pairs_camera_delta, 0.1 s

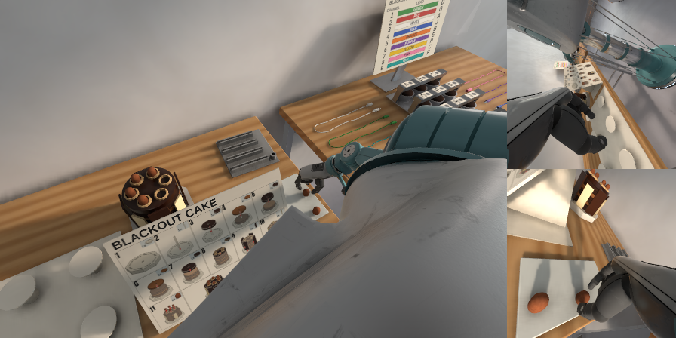R 184 70 863, 0 62 79, -94 -28 22, 19, tips 15 24 124, 15 71 125, 6 44 74. L -539 507 222, -29 22 93, -79 50 -36, 24, tips 15 -20 124, 15 -74 126, 7 -43 74. Base. Head -48 52. Camera 1609, 0 -61 -79

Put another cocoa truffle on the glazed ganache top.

R: position x=+0 y=+4 z=+5 rotation rx=+0.1 ry=+0.1 rz=+0.0 grip=-1 thumb thumb_x=+0 thumb_y=-1 thumb_z=+0 index index_x=+0 index_y=+0 index_z=+0 middle middle_x=+0 middle_y=+0 middle_z=+0 | L: grip=+1 thumb thumb_x=+0 thumb_y=+0 thumb_z=+0 middle middle_x=+0 middle_y=+0 middle_z=+0 | base forward=+0 left=+0 turn_left=+0.0
